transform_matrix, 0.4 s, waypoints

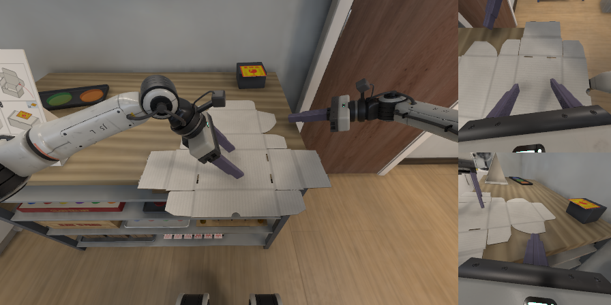R 650 -220 853, 36 83 -42, 92 -40 0, 0. L 461 -12 851, 12 -53 -84, -97 -22 0, 85. Base. Head 0 49. Camera 149 0 1241, 66 0 -75, 0 -100 0
right matrix: 0.170 0.917 0.362 0.650 0.388 -0.400 0.830 -0.220 0.906 -0.001 -0.424 0.853; gripper: 0.000
left matrix: 0.188 -0.975 0.120 0.461 -0.821 -0.223 -0.525 -0.012 0.539 0.000 -0.842 0.851; gripper: 0.085
base: 0.000 0.000 0.000
head: 0.001 0.850

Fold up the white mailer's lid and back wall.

right matrix: 0.165 0.922 0.351 0.651 0.391 -0.388 0.835 -0.222 0.906 -0.001 -0.424 0.847; gripper: 0.001
left matrix: 0.083 -0.995 0.055 0.386 -0.835 -0.099 -0.540 -0.005 0.543 -0.001 -0.840 0.853; gripper: 0.011
head: 0.004 0.848
